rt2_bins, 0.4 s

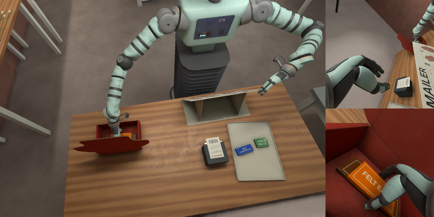R 483 -589 28, 0 0 -100, 100 -10 0, 69, tips 12 -2 105, 18 80 105, 3 80 105. L 440 165 340, 25 -43 -87, -49 72 -49, 26, tips 13 -20 105, 18 -59 105, 3 -59 106. Base. Camera 808 -324 1053, -43 2 -90, 12 99 -4

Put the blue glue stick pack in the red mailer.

0 128 128 136 128 128 128 29 128 128 128 128 128 128 128 128 128 128 128 128 128 128 128 173 128 128 128 128 128 128 128 128 128 128 128 128
